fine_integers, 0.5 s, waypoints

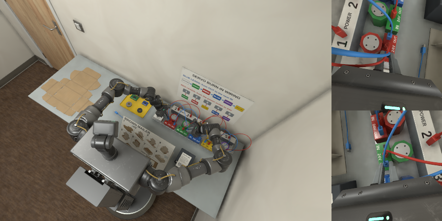R 569 -248 85, 0 57 -82, 100 0 0, 14. L 569 -49 86, 0 -58 -82, -100 0 0, 14. Base. Camera -38 -296 1404, 44 20 -88, 51 -86 6
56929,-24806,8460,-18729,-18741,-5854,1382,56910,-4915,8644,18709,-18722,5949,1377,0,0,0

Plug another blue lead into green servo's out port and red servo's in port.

56950,-24822,8096,-18699,-18570,-6081,0,56933,-4785,8172,18709,-18723,5953,0,-1,2,2
